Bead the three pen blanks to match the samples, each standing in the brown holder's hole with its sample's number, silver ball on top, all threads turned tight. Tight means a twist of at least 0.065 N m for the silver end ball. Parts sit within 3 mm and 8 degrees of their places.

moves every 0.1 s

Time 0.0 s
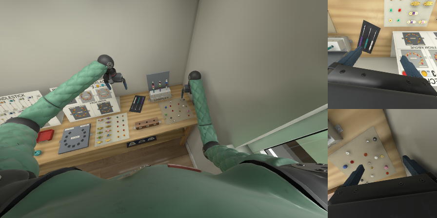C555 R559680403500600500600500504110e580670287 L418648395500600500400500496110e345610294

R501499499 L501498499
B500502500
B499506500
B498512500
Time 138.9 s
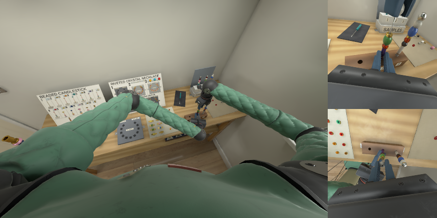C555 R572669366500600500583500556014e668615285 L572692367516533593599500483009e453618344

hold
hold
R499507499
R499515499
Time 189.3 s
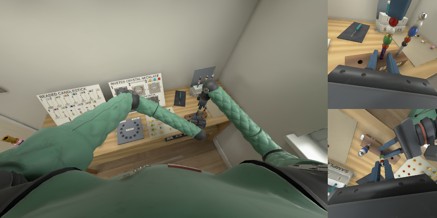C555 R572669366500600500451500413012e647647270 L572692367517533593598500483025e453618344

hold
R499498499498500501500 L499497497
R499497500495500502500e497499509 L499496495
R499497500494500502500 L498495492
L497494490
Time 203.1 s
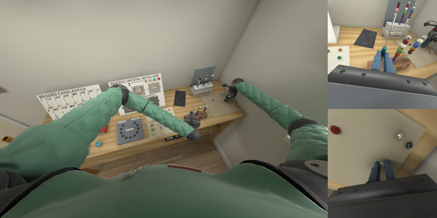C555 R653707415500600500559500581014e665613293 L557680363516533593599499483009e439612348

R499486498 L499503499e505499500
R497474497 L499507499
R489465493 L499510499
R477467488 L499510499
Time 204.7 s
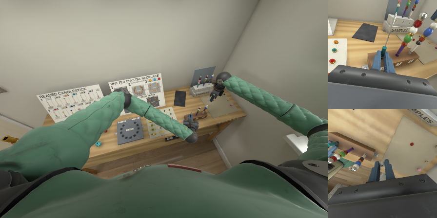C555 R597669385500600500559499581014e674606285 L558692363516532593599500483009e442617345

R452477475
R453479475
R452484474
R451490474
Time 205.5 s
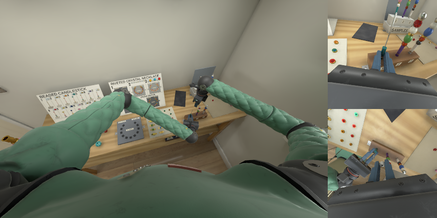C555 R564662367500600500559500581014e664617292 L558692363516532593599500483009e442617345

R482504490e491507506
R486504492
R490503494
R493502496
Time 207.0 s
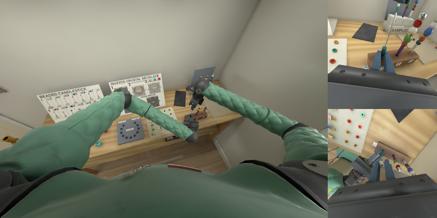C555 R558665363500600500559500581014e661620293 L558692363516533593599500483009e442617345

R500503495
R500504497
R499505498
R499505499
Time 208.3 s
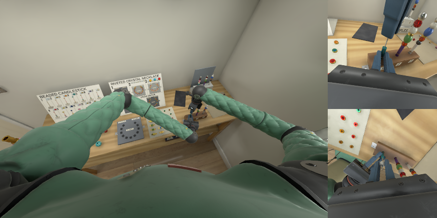C555 R558678363500600500559500581014e660623290 L558692363516533593599500483009e442617345

R499522499
R499515499
R499509498
R499504498
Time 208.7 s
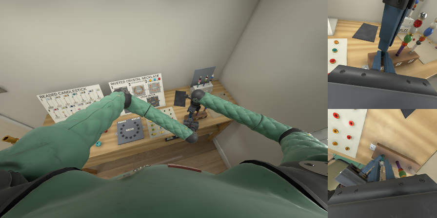C555 R558685363500600500559500581014e659625288 L558692363516533593599500483009e442617345

hold
hold
R499499498500500500511
hold
hold
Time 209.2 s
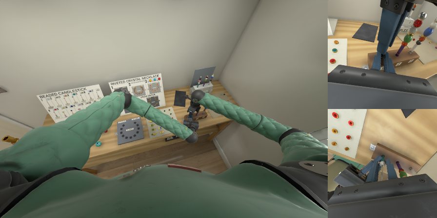C555 R558686362500600500559500581025e659626288 L558692363516533593599500483009e442617345

hold
R499496499
R499486499
R500473499
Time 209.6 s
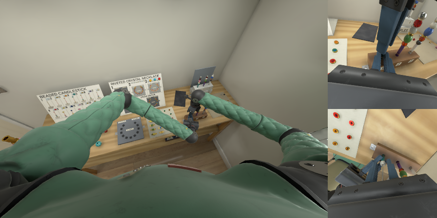C555 R558685362500600500559500581025e660625288 L558692363516533593599500483009e442617345

R500459500
R500450501500501500497
R506452503500505500500
R515460507499511500500
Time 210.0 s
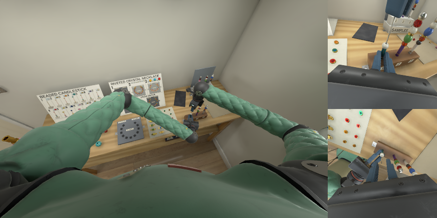C555 R559666363500600501561500579022e662620291 L558692363516533593599500483009e442617345

R528475513499520500500
R538488518500528500500
R545501521500530500500
R548507524500528500500
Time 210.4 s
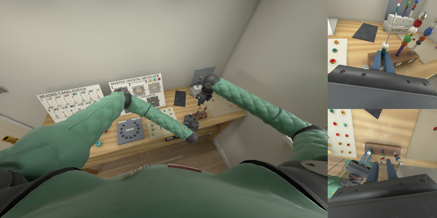C555 R574660370500600500584500554022e668615287 L558692363516533593599500483009e442617345

R548513525500526500500
R548516524500524499500
R548519524500521499500
R548519524501517499500
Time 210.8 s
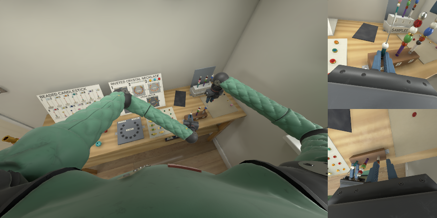C555 R591666379500600499597500525022e671613282 L558692363516533593599500483009e442617345

R548519523501515500500
R548519523501514500500
R548520523501514500500e499501502
R547519524501514499500e497502506
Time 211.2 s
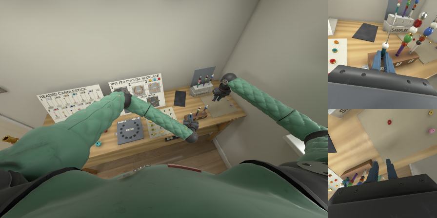C555 R613676391499600500600501502022e673612279 L558692363516533593599500483009e442617345

R548519524501514499500
R548519524500515499500
R547519523500514500500
R546519523501514500500
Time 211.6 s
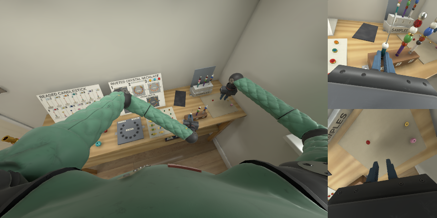C555 R633684401499600499598500481022e672612281 L558692363516533593599500483009e441617345

R547519523501514499500
R547519524501514499500
R540516521500513499500
R532514516500511499500
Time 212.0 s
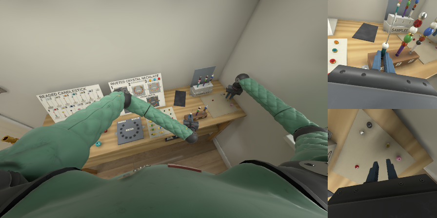C555 R652693411499600499592500462022e667615286 L557692363516533593599500483009e441617345

R521513511501507499500
R513513507
R506507502
hold
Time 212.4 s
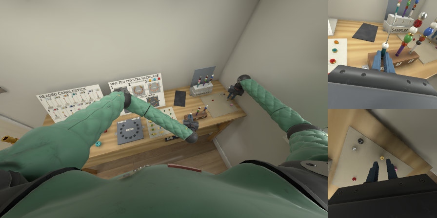C555 R659698414500600500590500456022e664617289 L557692363516533593599500483009e441617345

hold
R498498499500500500500
hold
hold
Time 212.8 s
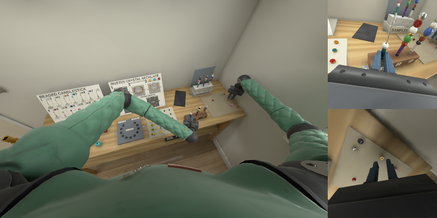C555 R659698414500600500590500456022e664617289 L557692363516533593599500483009e441617345

R499505499
R498513499
R498517499
R499516499
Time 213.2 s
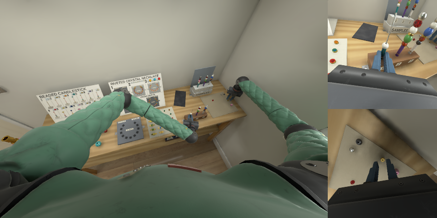C555 R659702414500600500590500456022e662619290 L557692363516533593599500483009e441617345

R500511499
R499507499
R499502499
hold
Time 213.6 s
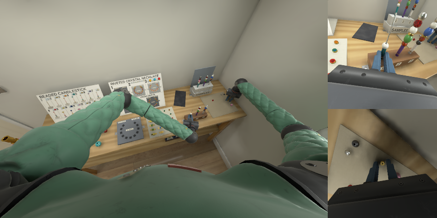C555 R659707414500600500590500456022e661621291 L557692363516533593599500483009e441617345

hold
R499498499500500500486
hold
hold
hold
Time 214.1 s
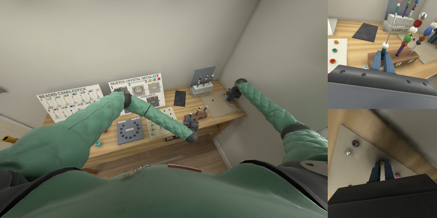C555 R659708415500600500590500456012e661621291 L557692363516533593599500483009e441617345

hold
hold
R499486498e500495506
R497473497
R491465494500498500500
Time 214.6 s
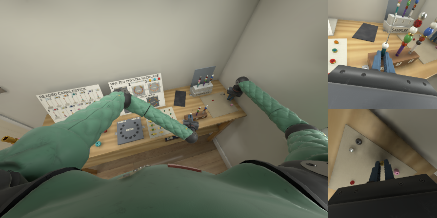C555 R658701414500600500590500456012e663618290 L557692363516533593599500483009e441617345

R482468490500495500500
R475473487500490500500
R473478486500485500500
R466478483500481501500
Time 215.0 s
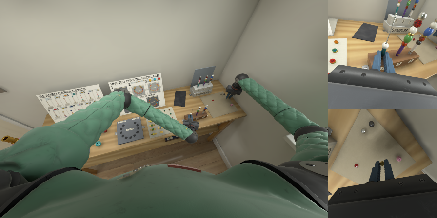C555 R650692410500600500595500468012e668614286 L557692363516533593599500483009e441617345

R462476480500480500500
R458475478500480500500
R458474479499480500500
R457473479499480501500
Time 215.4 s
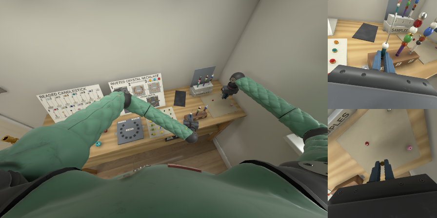C555 R632681401501600500600499500012e672611282 L557692363516533593599500483009e441617345

R458474479500481501500
R457474478500480500500
R458474478500480500500
R458474479499480500500
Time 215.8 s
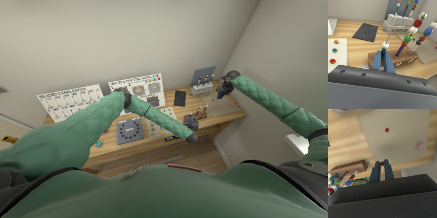C555 R615672392500600501596499527012e674608280 L558692363516533593599500483009e441617345

R458475479499480500500e498497508
R461478481499480500500e498497509
R464481482500481501500
R462484481500487501500
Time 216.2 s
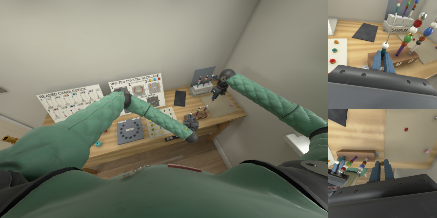C555 R600664385500600501585500552012e675606282 L558692363516533593599500483009e442617345

R457486478500492500500
R452492475
R447496473
R446499473
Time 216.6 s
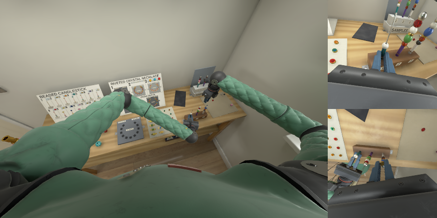C555 R581661375500600501583499556012e671611286 L558692363516533593599500483009e442617345

R446500473
R449502474
R454503476
R466505482
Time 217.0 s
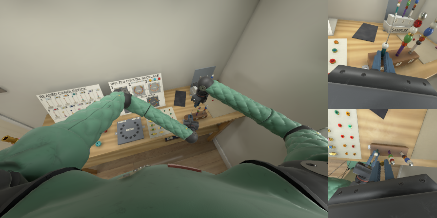C555 R561662365500600500583500556012e663620290 L558692363516533593599500483009e442617345

R477507487
R489505493
R496502497
hold
hold
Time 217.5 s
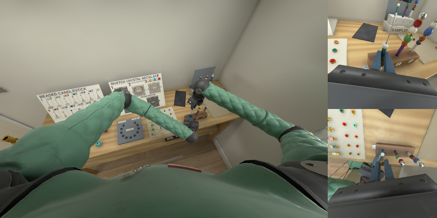C555 R558665363500600500583500556012e659624291 L558692363516533593599500483009e442617345

hold
R499499498
R500501497
R501503496
R501504497
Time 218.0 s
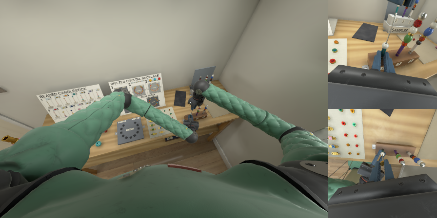C555 R558666362500600500583500556012e660624290 L558692363516533593599500483009e442617345

R500504498
R500504499
R499504499
R499504499
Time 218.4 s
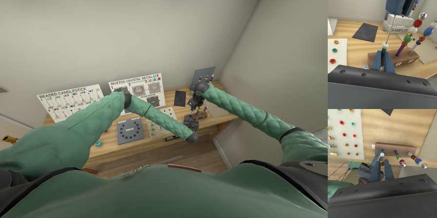C555 R558668362500600500583500556012e660624289 L558692363516533593599500483009e442617345

R499503499
hold
hold
hold
R499508499
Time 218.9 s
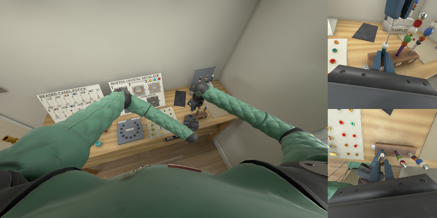C555 R558669362500600500583500556012e660625289 L558692364516533593599500483009e442617345

R499519499
R499526499
R499525499
R499519499
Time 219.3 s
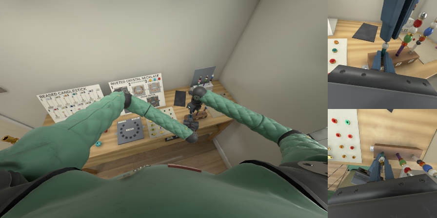C555 R558680362500600500583500556012e659627287 L558692363516533593599500483009e442617345

R499513499
hold
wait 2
R499499498500500500511
hold
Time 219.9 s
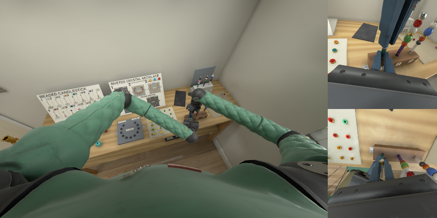C555 R558682362500600500583500556012e658628286 L558692363516533593599500483009e442617345

hold
hold
R499496499
R499486500
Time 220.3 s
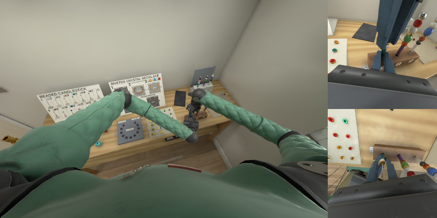C555 R558682362500600500583500556023e658628286 L558692364516533593599500483009e442617345

R499473500
R501460500
R506455501500500500506
R518462505
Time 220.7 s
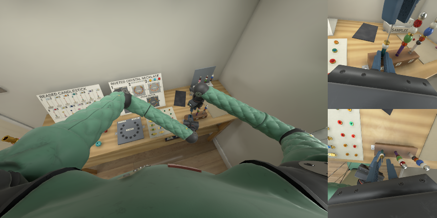C555 R559670362500600501583500556023e660624289 L558692363516533593599500483009e442617345

R531474510
R542487514
R550495518
R553500518
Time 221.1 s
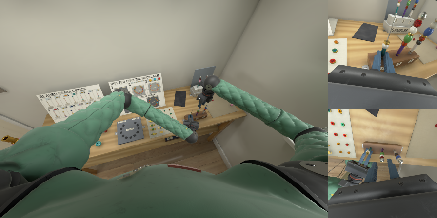C555 R572662367500600500583500556029e669615285 L558692363516533593599500483009e442617345

R556501519
R555504519
R552508518
R552514518
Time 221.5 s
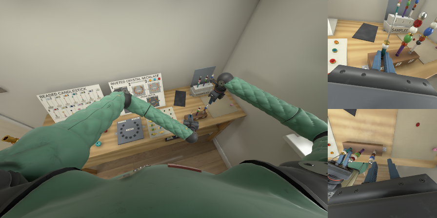C555 R597664377499600500583500556029e677605279 L558692364516533593599500483009e442617345

R552519518
R551522517
R548523516
R549525517
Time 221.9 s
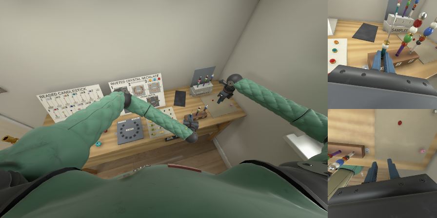C555 R618673384499600500583501556029e680602275 L558692364516533593599500483009e441617345

R549524517
R549523517
R549523517e495504508
R548524516
